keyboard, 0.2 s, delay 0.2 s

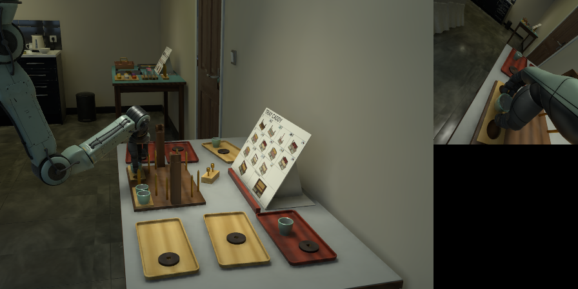R -315 597 1557, 0 100 -1, -14 1 99, 55, tips 19 19 148, 31 93 150, 8 94 150, -13 48 76. Base. Camera 648, 1 31 95, 100 -2 0

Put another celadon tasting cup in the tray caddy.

> r21 w3 x1
